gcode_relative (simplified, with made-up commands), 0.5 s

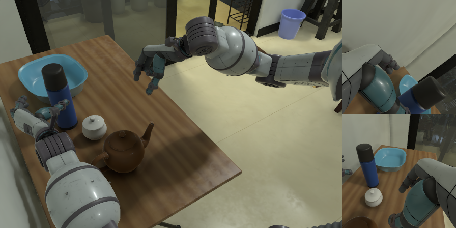R 673 -305 956, 34 34 -88, 70 -71 -1, 38, tips 21 18 153, 21 98 155, 9 54 93. L 970 -189 905, 16 -96 -25, -99 -17 1, 112, tips 21 8 153, 30 -124 155, 6 -124 155. Camera 454 429 1549, 12 -71 -69, -98 -20 4

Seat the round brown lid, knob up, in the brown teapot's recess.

M2
